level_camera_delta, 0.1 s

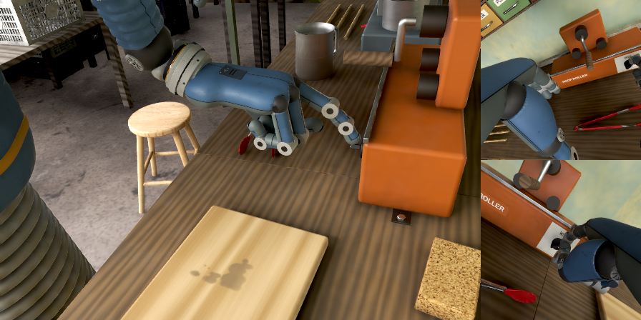R 56 416 595, 35 93 -14, 86 -38 -34, 0, tips 56 124 151, 50 180 190, 9 64 103, -18 60 95. L -10 194 874, 0 100 0, -100 0 2, 154, tips 26 17 196, 37 -167 198, 7 -168 200, -22 -169 194. Camera 461, -5 57 82, 100 9 0

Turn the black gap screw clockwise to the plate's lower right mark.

R498504497500501500500t500501500i499503499m500500500r500500500 L500500501500500500500
